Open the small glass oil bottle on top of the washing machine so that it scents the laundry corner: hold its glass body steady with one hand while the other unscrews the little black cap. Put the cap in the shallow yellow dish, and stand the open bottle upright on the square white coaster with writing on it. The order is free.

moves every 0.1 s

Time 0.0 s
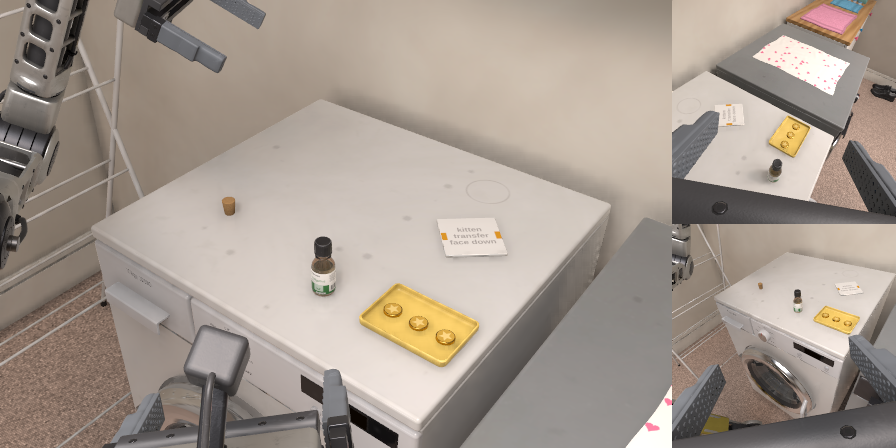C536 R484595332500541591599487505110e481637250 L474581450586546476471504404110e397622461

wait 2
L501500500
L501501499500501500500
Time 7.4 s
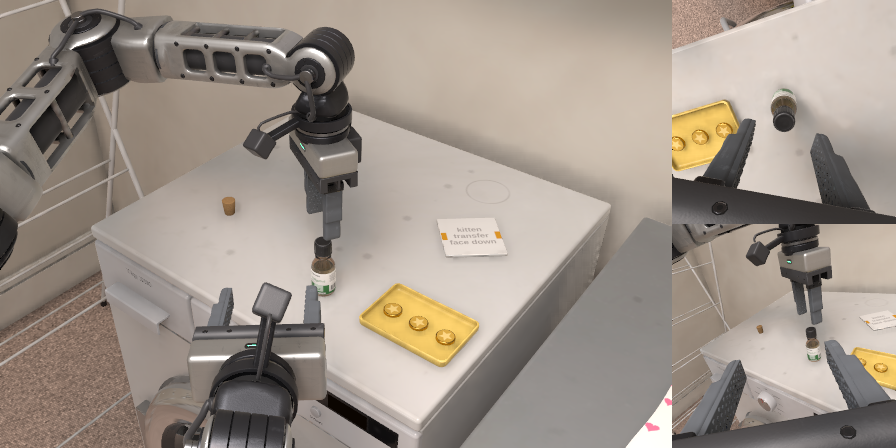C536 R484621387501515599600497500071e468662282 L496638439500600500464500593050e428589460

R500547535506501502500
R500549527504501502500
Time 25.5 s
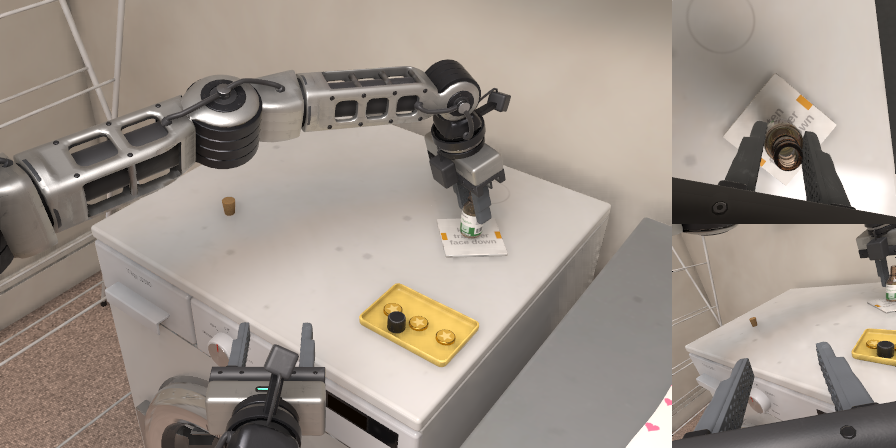C536 R484641395502509600600500498056e458668281 L551655468527595515548500413031e469599435

L500504500
hold
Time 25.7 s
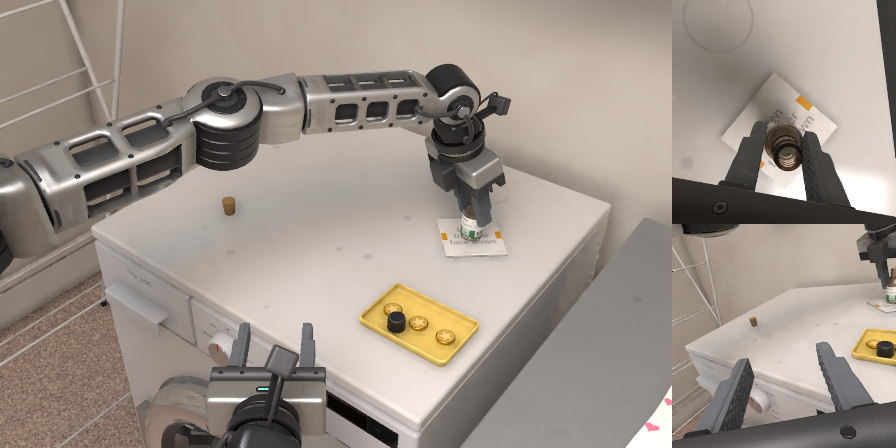C536 R484641395502509600600500498056e459668281 L551655468527595515548500412031e468599435

hold
L500501500
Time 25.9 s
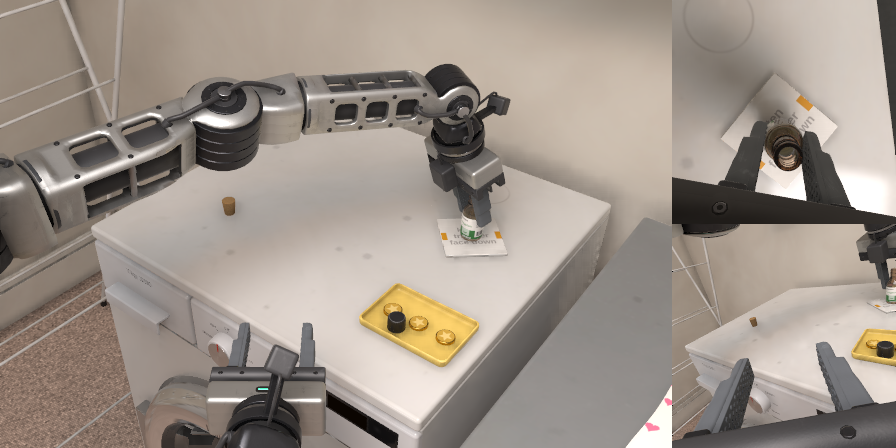C536 R484641395502509600600500498056e459668281 L551655468527595515548500412031e468599435

hold
hold
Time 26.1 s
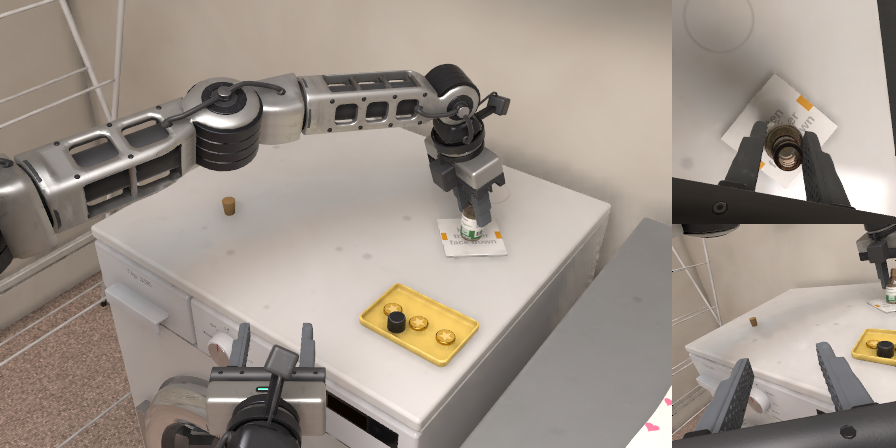C536 R484641395502509600600500498056e459668281 L551655468527595515548500413031e468599435

hold
L500502500
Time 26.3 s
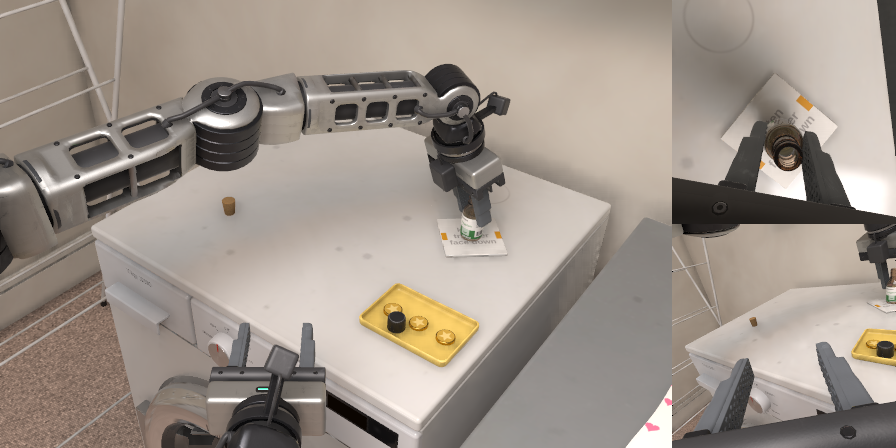C536 R484641395502509600600500498056e459668281 L551655468527595515548500413031e468599435

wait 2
L500502500500500500525
hold
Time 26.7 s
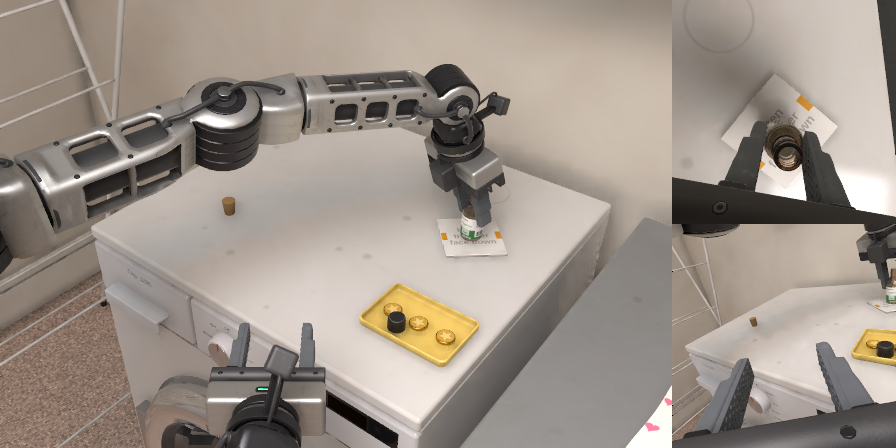C536 R484641395502509600600500498056e459668281 L551655468527595515548500413037e468599435

hold
hold
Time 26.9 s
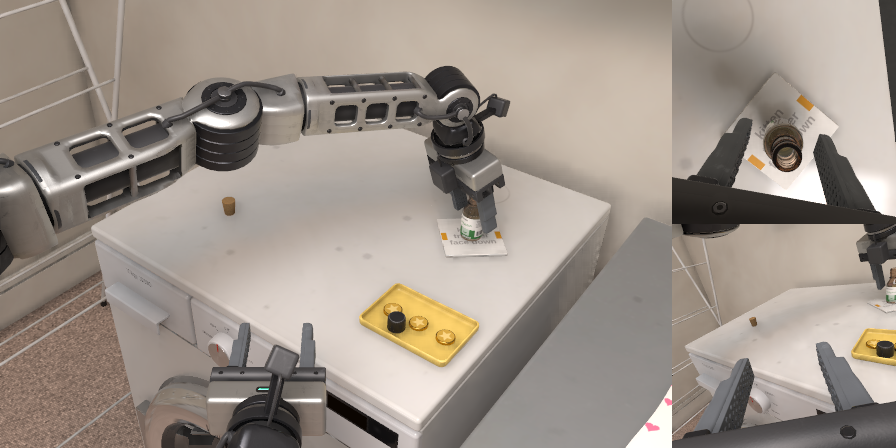C536 R484641395502509600600500498056e459668281 L551656468527595515548500413056e468600435

L500498500
L499495499
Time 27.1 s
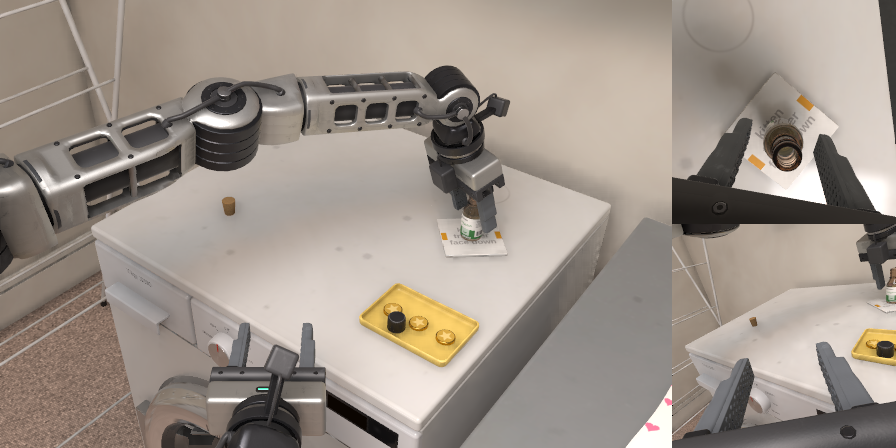C536 R484641395502509600600500498056e459668281 L551656468527595515548500413056e468599435

L497489498
L493476497
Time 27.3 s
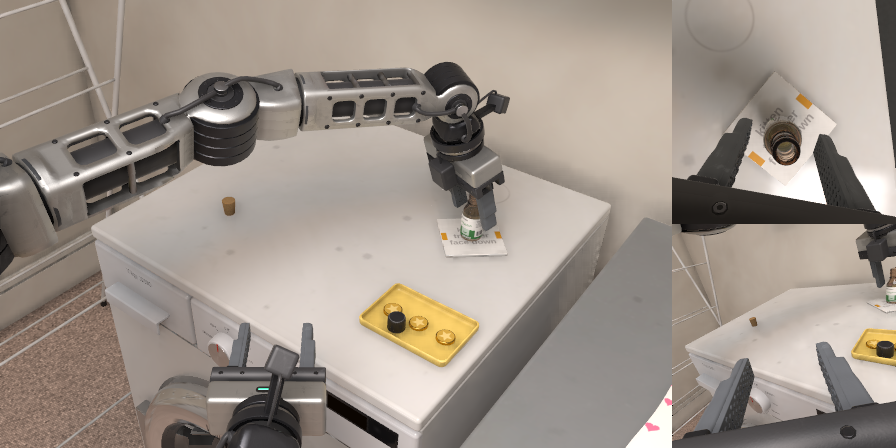C536 R484641395502509600600500499056e459668281 L551654468527595515549500413056e467598437

L490464495
L488455493
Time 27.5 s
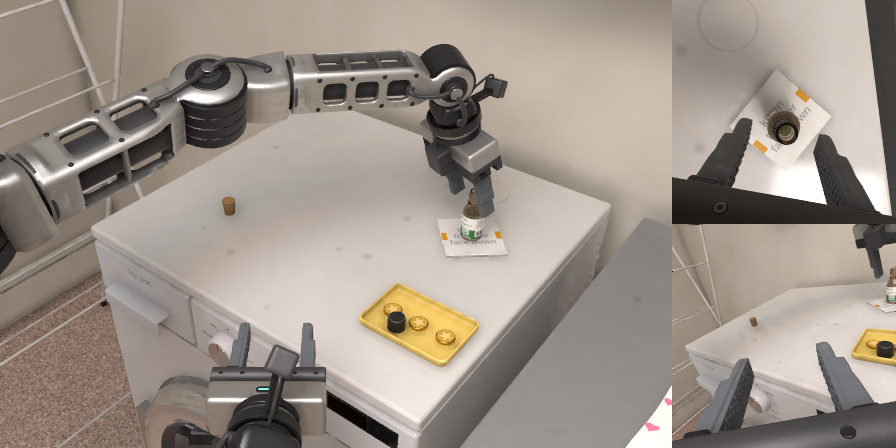C536 R484641395501509600600500499056e459668281 L549646466527595515549500413056e464593440

L487454493
L490464495
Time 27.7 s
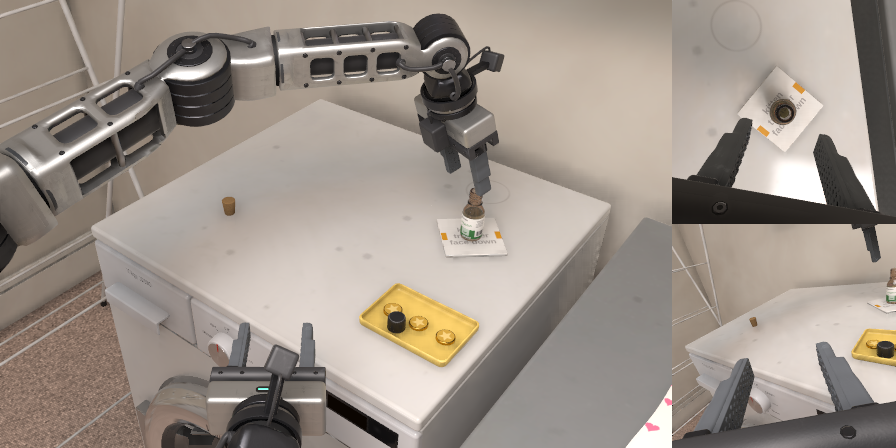C536 R484641395501509600600500499056e459668281 L546636465528595515549500413056e460587442

L494477496
L497489498
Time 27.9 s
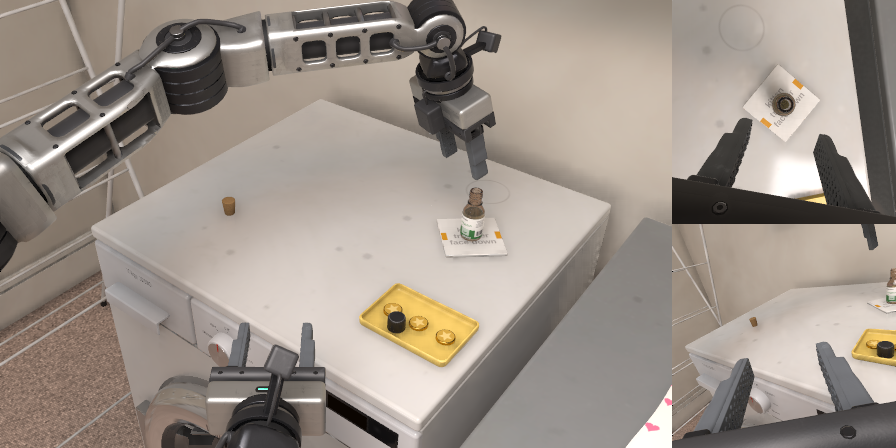C536 R484641395501509600600500499056e459668281 L544630464527595515548500413056e459585443

hold
hold
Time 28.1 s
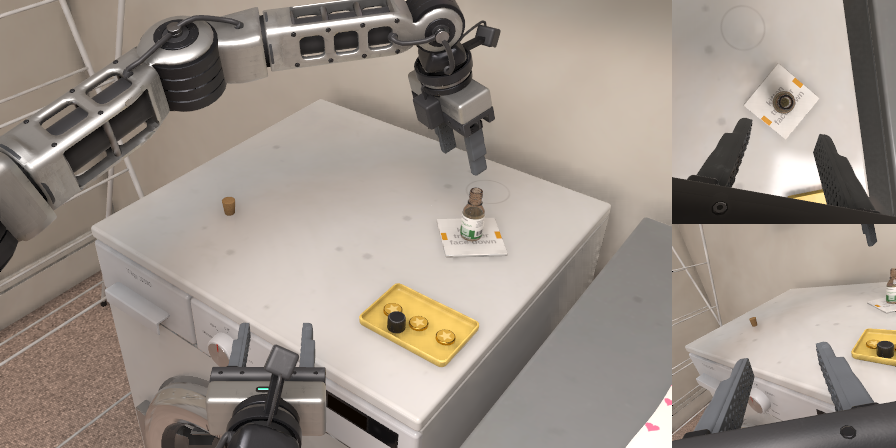C536 R484641395501509600600500499056e459668281 L544629464527595515548500413056e458584443

hold
hold
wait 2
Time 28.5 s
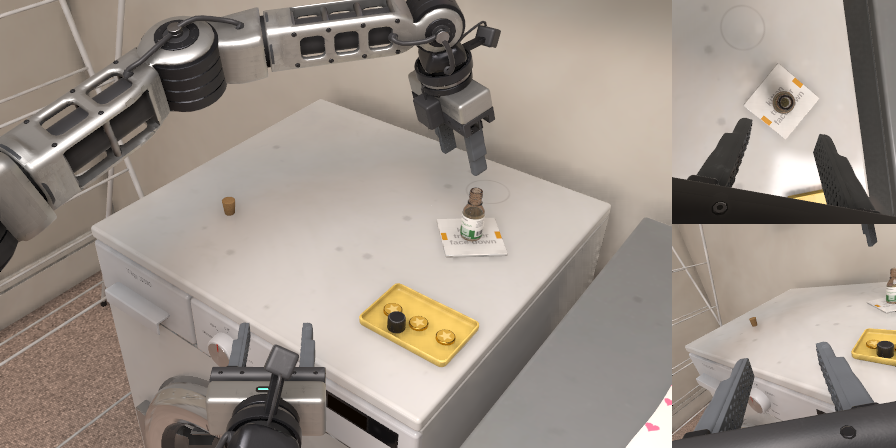C536 R484641395502509600600500499056e459668281 L544629464527595515548500413056e458585443

L501500500
hold
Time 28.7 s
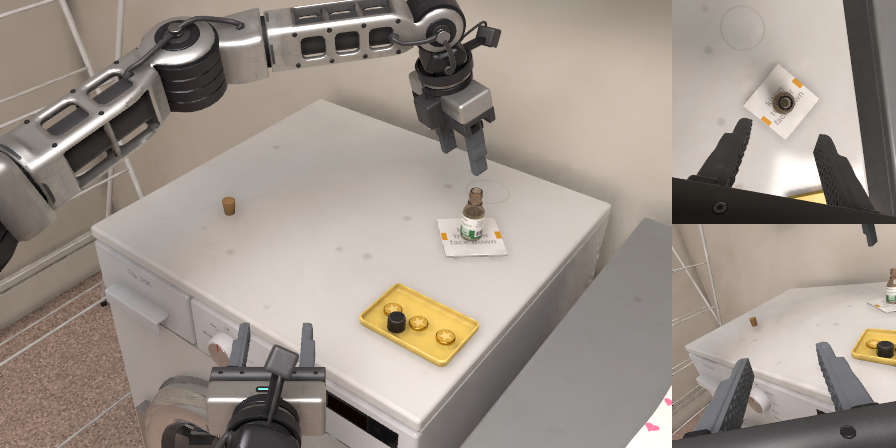C536 R484641395502509600600500498056e459668281 L544629464527595515548500413056e458585442

hold
hold
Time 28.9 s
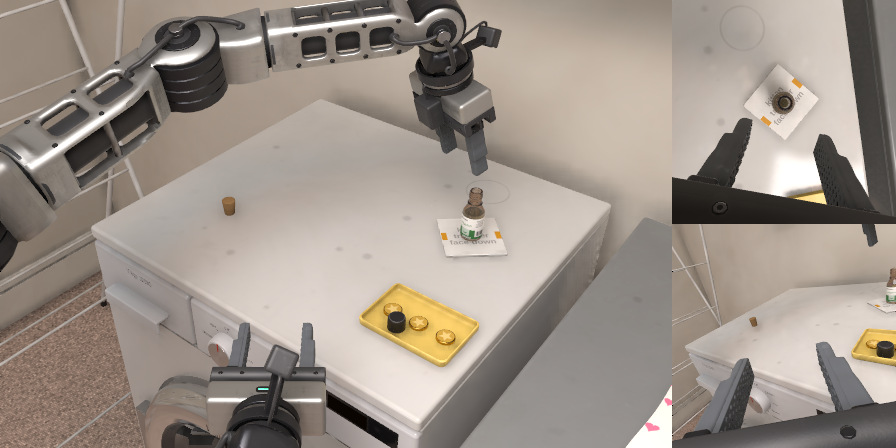C536 R484641395502509600600500498056e459668281 L544629464527595515548500413056e459585442

hold
hold
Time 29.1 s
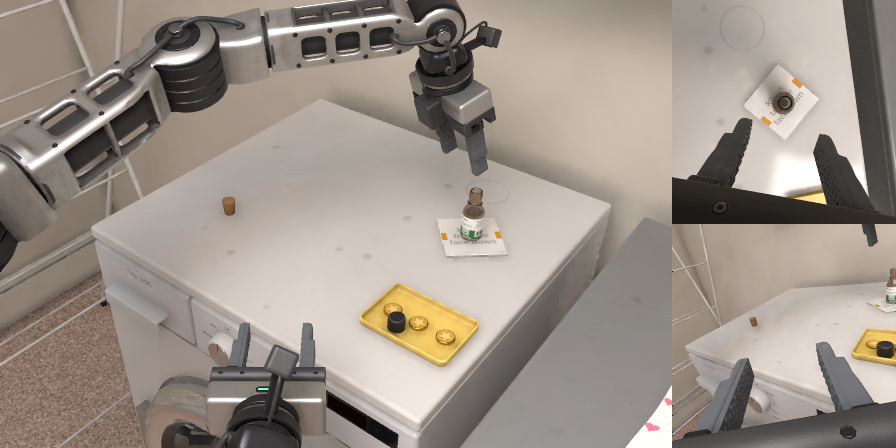C536 R484641395502509600600500498056e459668281 L544629464527595515548500413056e459585442

hold
hold
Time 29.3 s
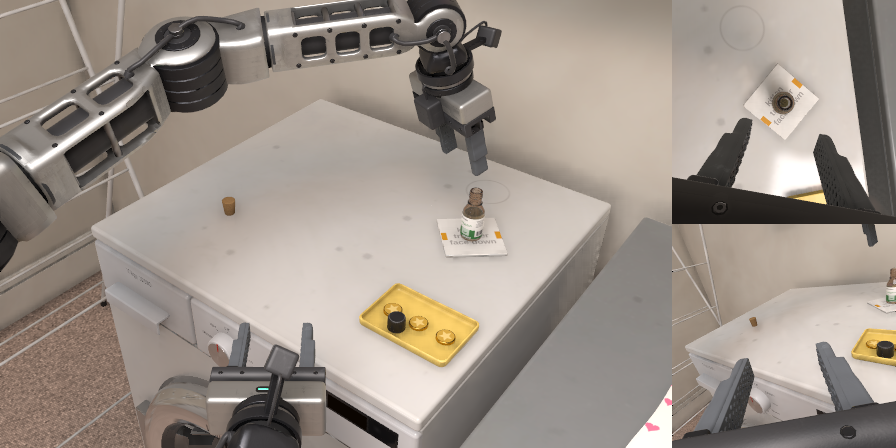C536 R484641395502509600600500498056e459668281 L544629464527595515548500413056e459585442

hold
hold
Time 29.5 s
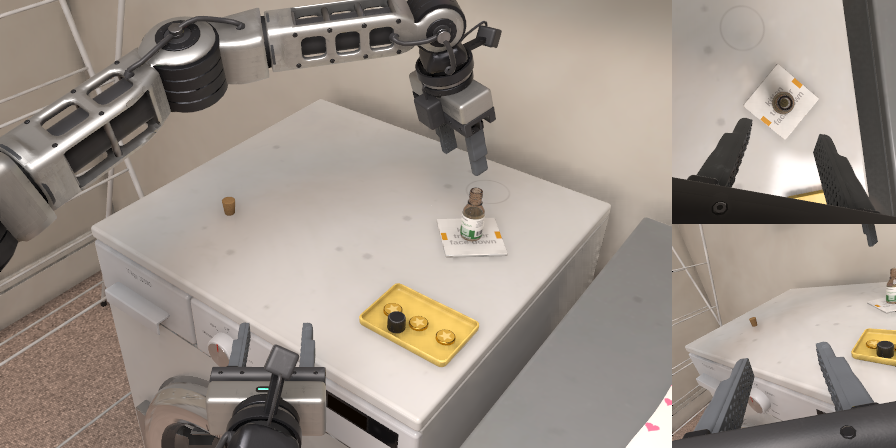C536 R484641395502509600600500498056e459668281 L544629464527595515548500413056e459585442

done
